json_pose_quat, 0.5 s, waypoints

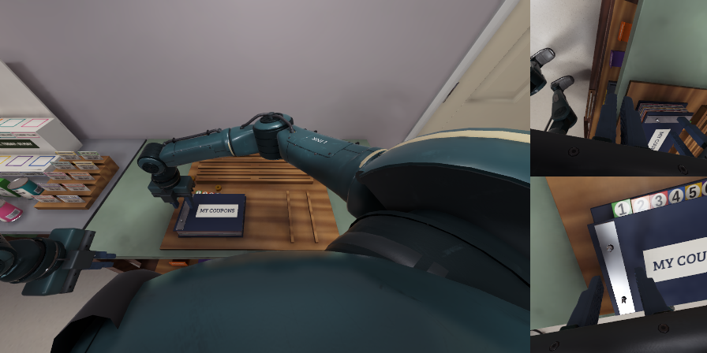R 517 -14 95, 0 0 -100, -58 -82 0, 40. L 421 186 152, 17 -23 -96, 79 -56 27, 7. Base. Head -35 49. Camera 93 -45 609, 54 -38 -75, -58 -81 0
{"right": {"position": [0.517, -0.014, 0.095], "rotation": [0.001, -0.953, 0.303, -0.001], "gripper": 0.040}, "left": {"position": [0.421, 0.186, 0.152], "rotation": [0.141, 0.882, 0.450, 0.022], "gripper": 0.007}, "base": [0.000, 0.000, 0.000], "head": [-0.619, 0.852]}

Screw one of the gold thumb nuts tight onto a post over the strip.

{"right": {"position": [0.559, -0.107, 0.101], "rotation": [0.001, -0.953, 0.303, 0.000]}, "left": {"gripper": 0.009}}
